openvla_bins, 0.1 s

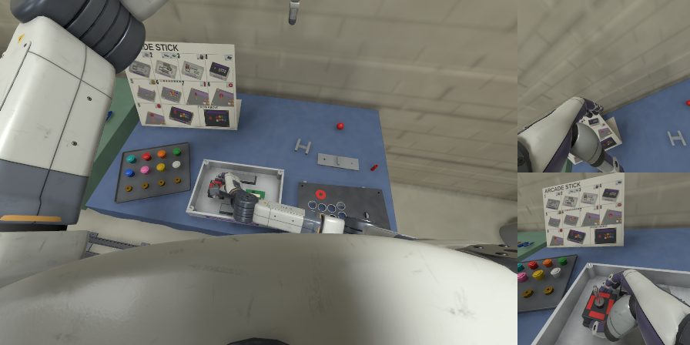R -164 57 741, -67 25 69, 16 -86 48, 51, tips 15 13 124, 23 78 125, 6 79 126, -10 42 56, -22 41 51. L 65 -361 405, 0 47 88, 5 88 -47, 96, tips 15 12 123, 21 -106 124, 4 -106 125, -13 -107 122, -28 -104 102. Base. Head -3 62. Camera 729, 0 -47 -88

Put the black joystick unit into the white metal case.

128 129 129 128 128 128 95 129 131 128 128 127 128 128 127 127 128 129 128 128 128 128 128 128 128 128 128 128 255 128 128 128 128 128 128 128 128 128 128 128 128 128 128 128 128 128 128 128 128
